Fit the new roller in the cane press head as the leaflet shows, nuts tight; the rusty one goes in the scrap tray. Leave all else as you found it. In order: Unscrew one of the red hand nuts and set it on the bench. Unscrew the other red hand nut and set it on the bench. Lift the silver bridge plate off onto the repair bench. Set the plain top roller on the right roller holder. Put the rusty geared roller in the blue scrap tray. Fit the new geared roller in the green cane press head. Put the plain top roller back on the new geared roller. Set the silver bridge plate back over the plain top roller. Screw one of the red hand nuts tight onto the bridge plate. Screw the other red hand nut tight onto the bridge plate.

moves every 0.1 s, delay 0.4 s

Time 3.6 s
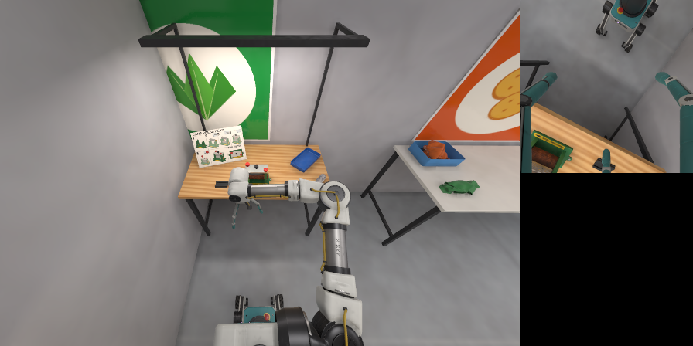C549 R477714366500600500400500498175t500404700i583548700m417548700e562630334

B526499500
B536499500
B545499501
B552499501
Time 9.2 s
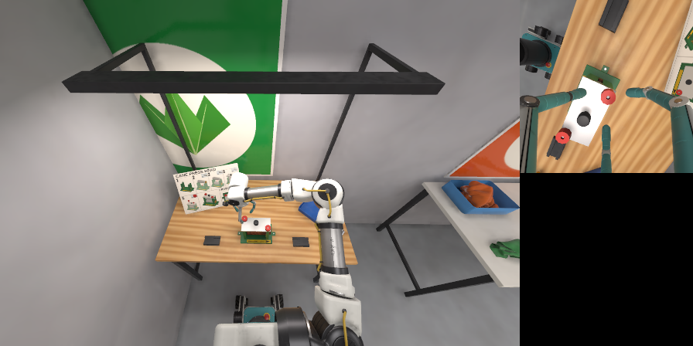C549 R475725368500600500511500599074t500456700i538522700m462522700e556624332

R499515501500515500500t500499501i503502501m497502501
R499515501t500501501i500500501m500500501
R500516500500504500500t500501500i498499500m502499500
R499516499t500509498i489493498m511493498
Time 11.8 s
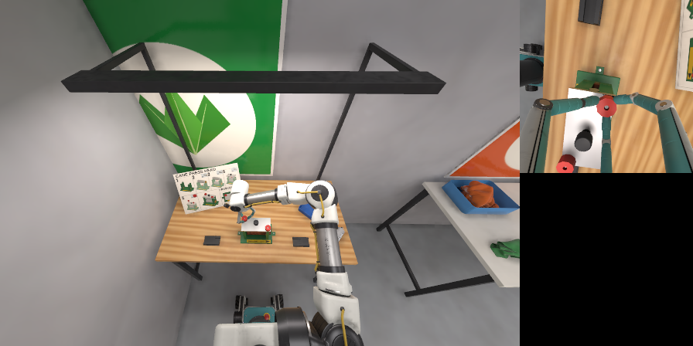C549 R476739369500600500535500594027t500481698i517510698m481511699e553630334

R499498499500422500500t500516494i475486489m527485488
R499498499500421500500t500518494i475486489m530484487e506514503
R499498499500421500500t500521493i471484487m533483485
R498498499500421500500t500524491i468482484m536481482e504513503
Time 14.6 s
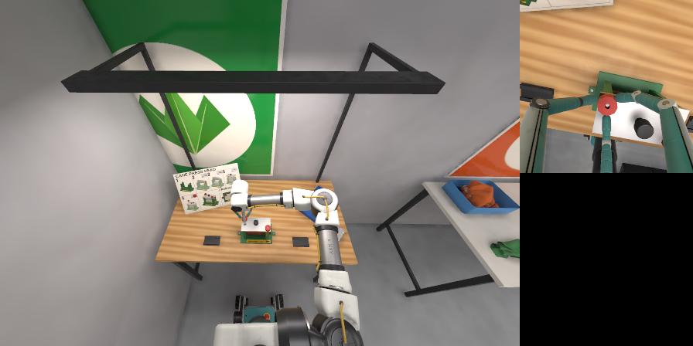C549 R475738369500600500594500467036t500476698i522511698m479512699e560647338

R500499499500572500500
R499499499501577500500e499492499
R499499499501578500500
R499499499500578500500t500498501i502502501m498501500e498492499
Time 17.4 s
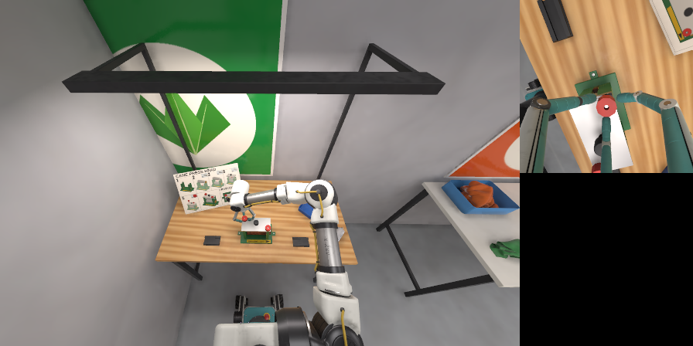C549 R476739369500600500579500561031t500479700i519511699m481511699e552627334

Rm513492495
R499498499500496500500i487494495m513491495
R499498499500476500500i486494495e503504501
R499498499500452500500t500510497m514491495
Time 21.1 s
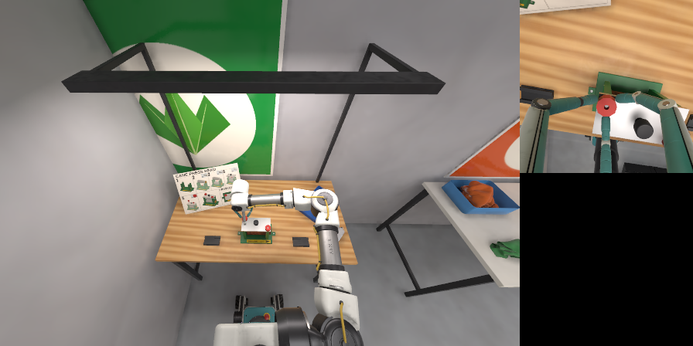C549 R476738369500600500594500465039t500475699i522513699m477512699e560648338

R499499499501572500500e499492499
R499499499501577500500
R499499499500578500500
R499499499500578500500e496494500
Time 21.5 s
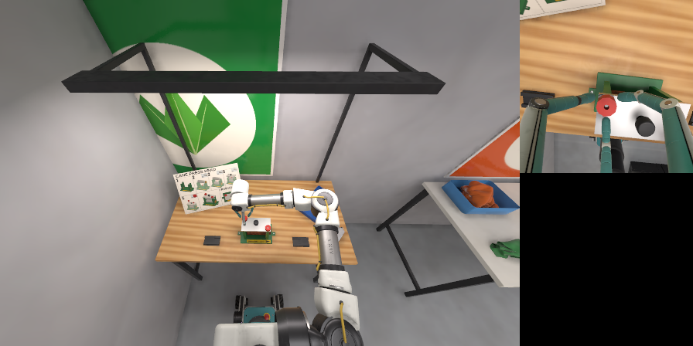C549 R476738369500600500584500446044t500472699i525514699m475514699e560647338

R499499499500578500500
R499499499500579500500e497491499
R499499499500579500500
R499499499500579500500e496491499
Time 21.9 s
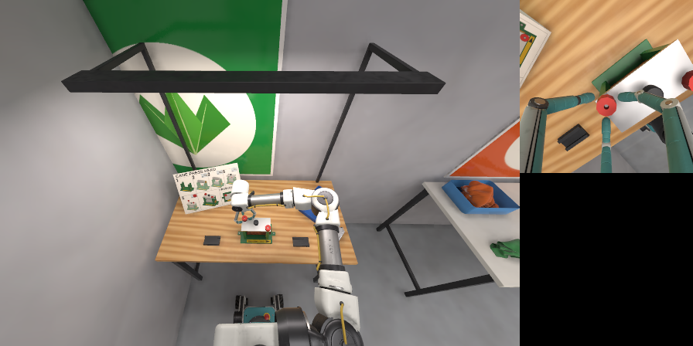C549 R476738369500600500514500401044t500471699i525514699m475514699e560645337

R499499499500578500500
R499499499500578500500e495490499
R499499499500579500500
R499499499500579500500e496489498
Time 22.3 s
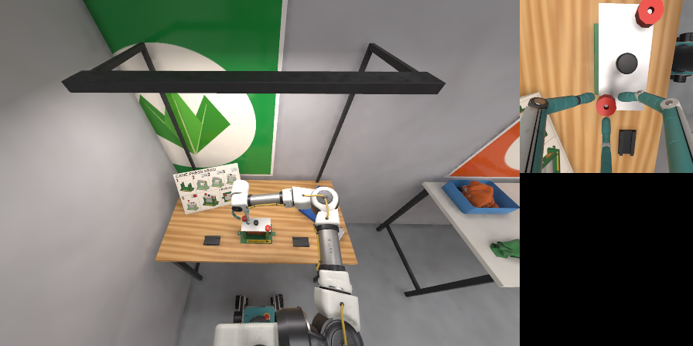C549 R476738369500600500432500426044t500471699i525514699m475514699e559642337

R499499499500579500500
R499499499500578500500e495489498
R499499498500578500500
R499499499501578500500e495487497
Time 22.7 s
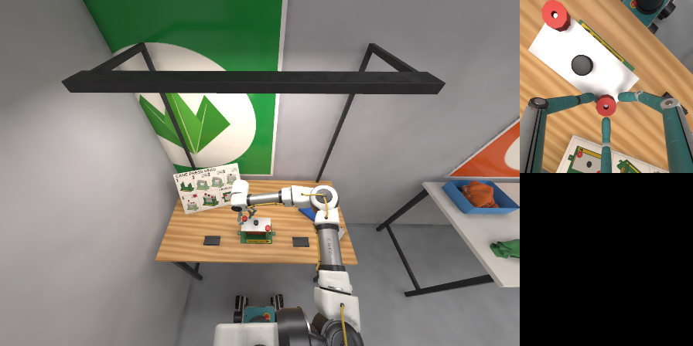C549 R476739369500600500400500506044t500471699i525514699m475514699e558639337

R499499499501579500500
R499499499500579500500e493487497
R499499499500579500500
R499499499500578500500e492483495
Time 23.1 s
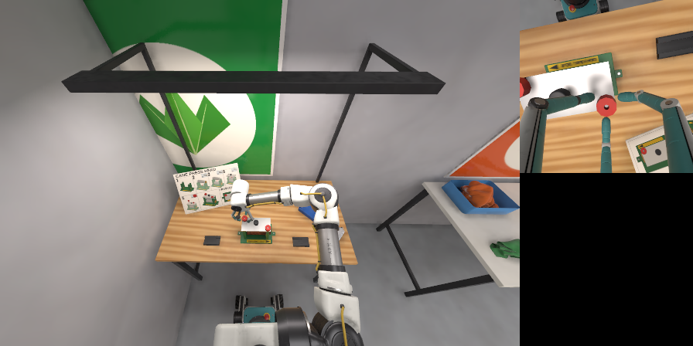C549 R476738369500600500441500581044t500471699i525514699m475514699e556635336

R499499498501578500500
R499498499501566500500t500505500i496498500m505498500
R499499498500544500500t500511500i491495500m510495500
R499499499t500511500i490495500m509495500
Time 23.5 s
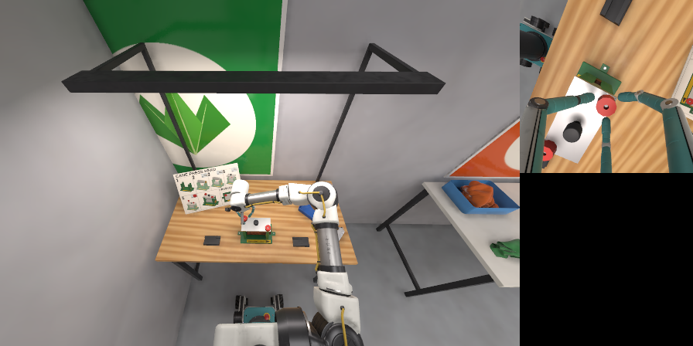C549 R476738369500600500526500597044t500471699i525514699m475514699e553631335

Rt500504499i494497499m506497499
R499499499500502500500t500508496i488493495m512492495
Rt500515494i480489492m519488492
Rm519488492
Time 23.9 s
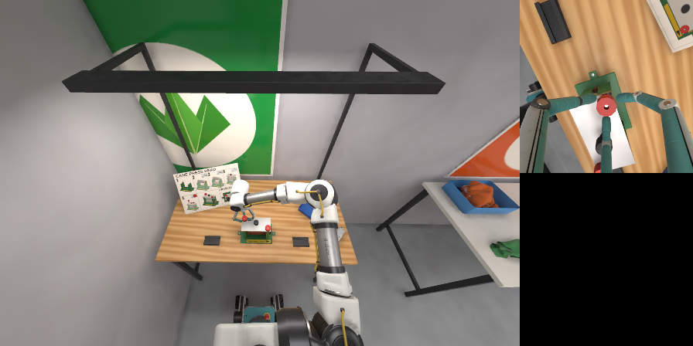C549 R476738369500600500582500557030t500479700i519511700m482511700e551627334

hold
Rm518488493
hold
hold
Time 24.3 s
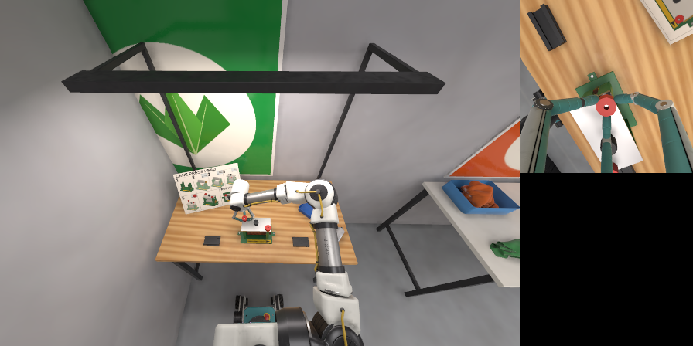C549 R476738369500600500583500556027t500480698i518510699m483510699e551627334

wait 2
R498498499501475500500e503505502
R498498499500451500500
R498498499500431500500e509514504
R499498499500424500500i483487493
R499498499500422500500
R499498499500421500500m520490492e509516504
R499498499500421500500
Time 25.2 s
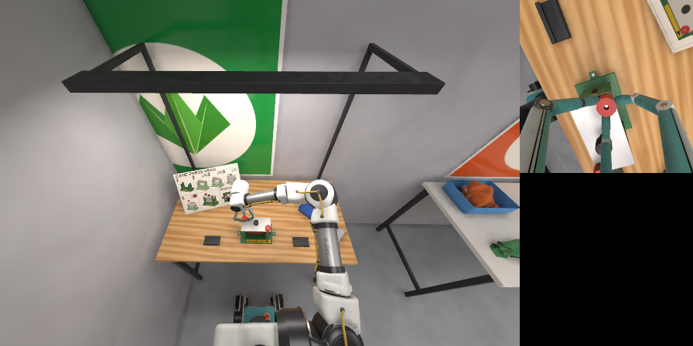C549 R476739369500600500562500578027t500480698i517512699m482509699e553630334

R499498499500422500500e506513503
R498498499500422500500
R498498499500422499500e505512502
R498498499500421499500
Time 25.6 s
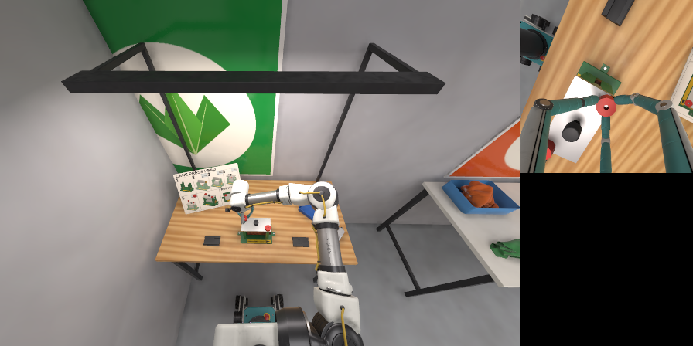C549 R476738369500600500480500598027t500480698i517511699m482509699e556634336

R498498499500421499500i483487493m520491493e503512502
R499498499500421500500
R499498499500421500500e504508501
R499498499500421500500
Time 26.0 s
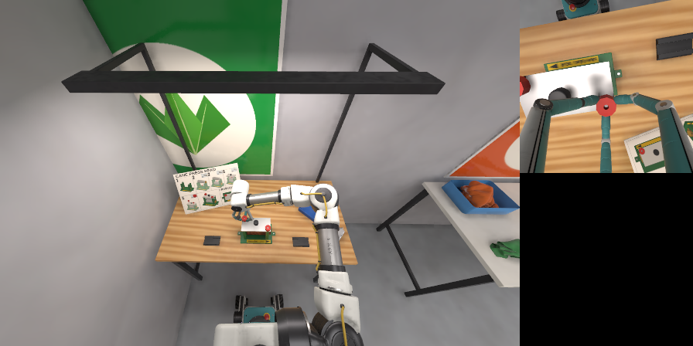C549 R476738369500600500412500547027t500479698i517510699m483509699e557639336

R499498499500421499500
R499498499500422499500e503509501
R499498499500422500500
R499498499500421500500e502507501
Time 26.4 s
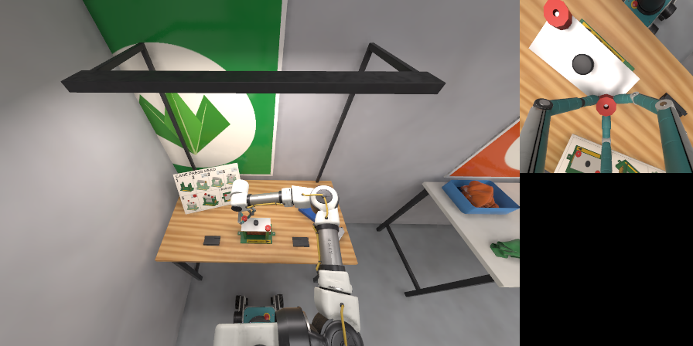C549 R476738369500600500408500460027t500480698i518510699m483510699e559642337

R499498499500421500500t500514496i481487492m518489493
R499498499500421500500e501507501
R499498499501421500500
R499498499501421500500e503504500
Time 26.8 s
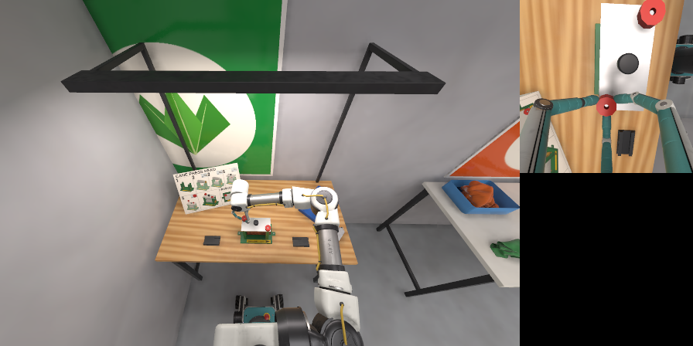C549 R476738369500600500472500404027t500480698i518510699m484510699e560645337

R499498499500425500500t500510497i486490495m514492495
R498498500500445500500t500504499i495497498m505497498
R498498500500468500500t500499500i501500500m500501500
Ri501500500m499501500
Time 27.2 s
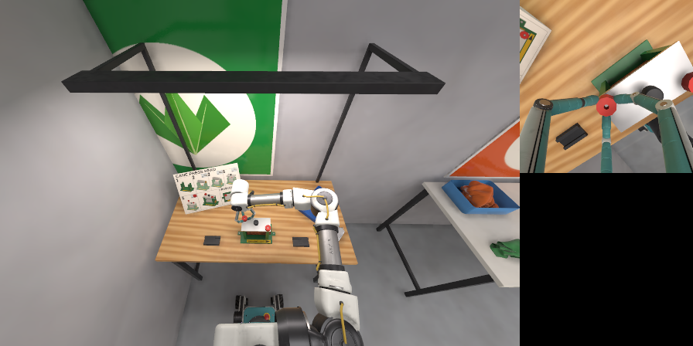C549 R476738369500600500557500418027t500480698i518510699m483510699e560647338

Rt500497500i502499500
Rt500497500i502501500m500501500
Rt500495500i504502500m496503500
Rt500496501i504503500m494503500
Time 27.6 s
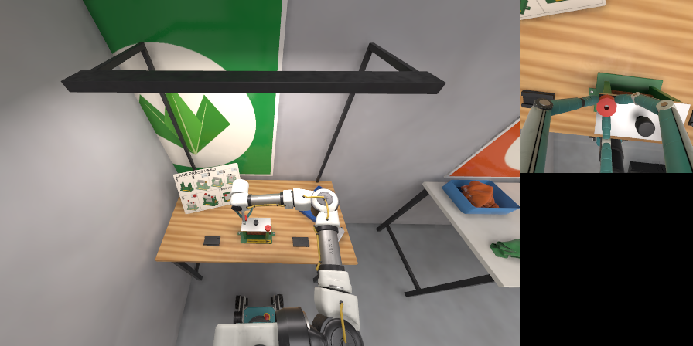C549 R476738369500600500594500465031t500479698i519511699m480511699e560648338

Rt500497501m496502500
Rt500498501
hold
R500500498t500499500
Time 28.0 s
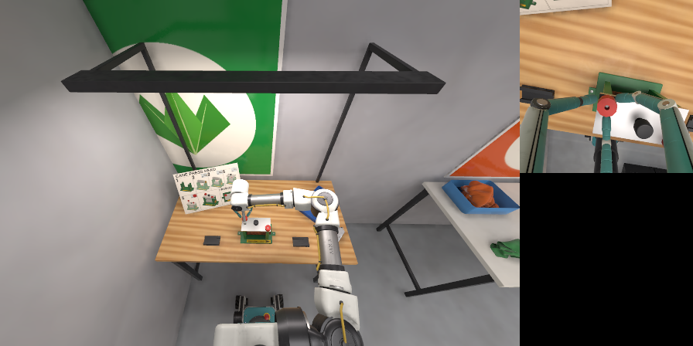C549 R476738369500600500594500466039t500474699i523513699m478513699e560648338

hold
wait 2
R499499499500525500500
R499499499500549500500e498496500
R499499499500570500500
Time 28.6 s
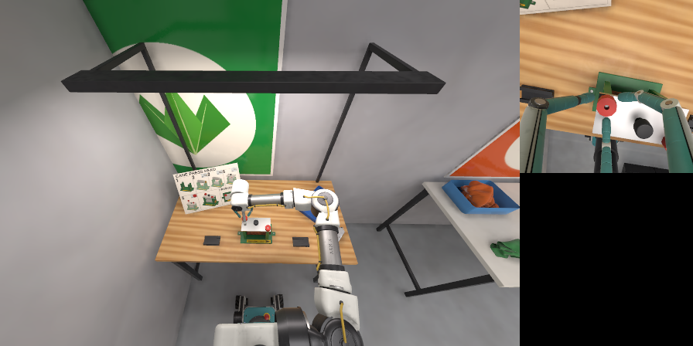C549 R476738369500600500594500466044t500471700i524514699m475514699e561648338

R499499499500576500500e499492499
R499499498500579500500
R499499499500579500500e498491499
R499499499500579500500
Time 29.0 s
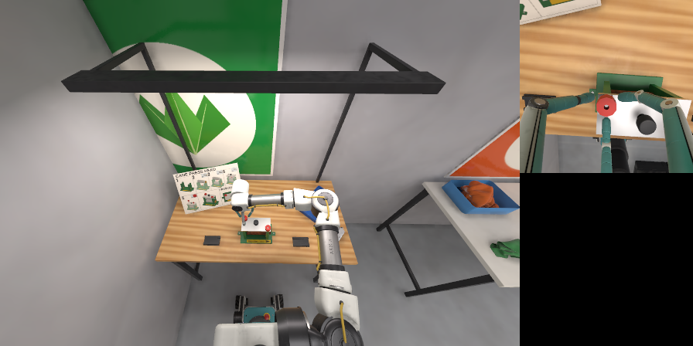C549 R476738369500600500579500439044t500471700i524514699m475514699e561647338

R499499499500579500500
R498499499500579500500e498493499
R499499498500579500500
R499498499500579500500e496490499
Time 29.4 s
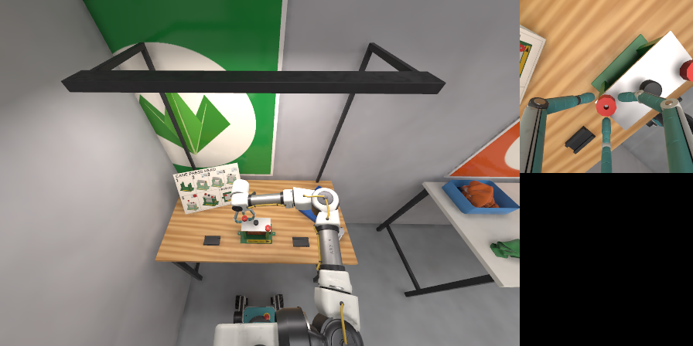C549 R476738369500600500503500400044t500471700i524514699m475514699e560645337

R499499498500579500500
R499499499500579500500e495491499
R499499499500579500500
R499499499500580500500e497490498
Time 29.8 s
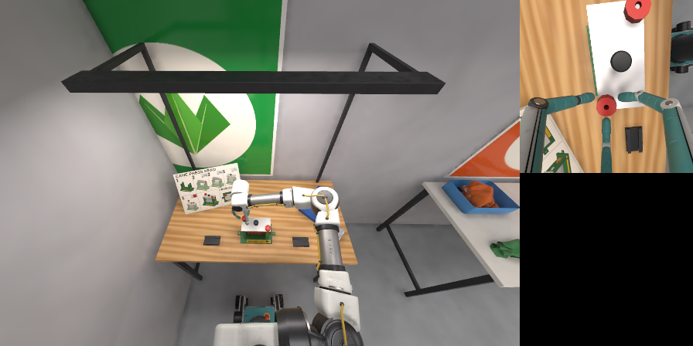C549 R476738369500600500424500435044t500471700i524514699m475514699e559642337

R499499499500580500500
R499499499500579500500e494488498
R499499499500579500500
R499499499500579500500e494486497
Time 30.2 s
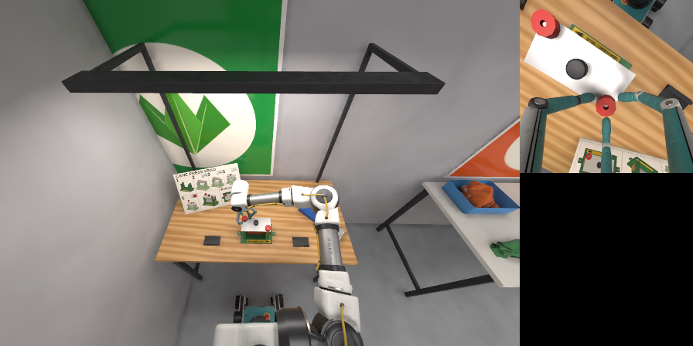C549 R476738369500600500402500519044t500471700i524514699m475514699e558639337

R499498499501579500500
R499499499500579500500e494485496
R499499499501579500500
R499499499500579500500
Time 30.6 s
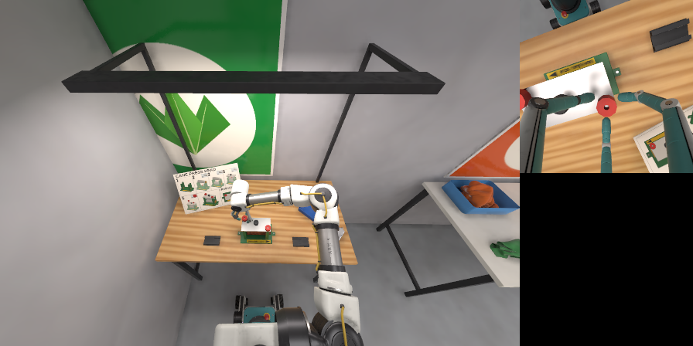C549 R476738369500600500453500588044t500471700i524514699m475514699e556635336

R499499498500575500500t500503500i498499500m502499500e492484495
R499499498500556500500t500508500i493496500m507496500
R499499499501533500500t500512500i490494500m510494500
Rt500503499i496498499m504497499
